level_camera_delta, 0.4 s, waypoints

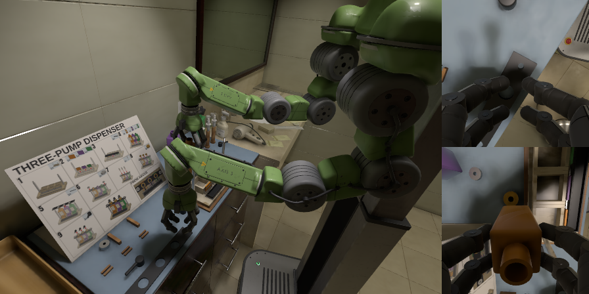R -86 453 718, -3 100 7, 88 6 -47, 44, tips 18 -29 146, 18 31 146, -18 31 146, -18 -29 146. L -77 566 453, 0 100 1, 100 0 -3, 12, tips 18 14 146, 18 -14 147, -18 -14 146, -18 14 147. Base. Camera 650, 4 52 85, 100 -8 0

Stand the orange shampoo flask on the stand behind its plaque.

R552502457505501500485t500523492i500466487m500467488r500532488 L500500500500500500499t500500500i500499501m500500500r500500500
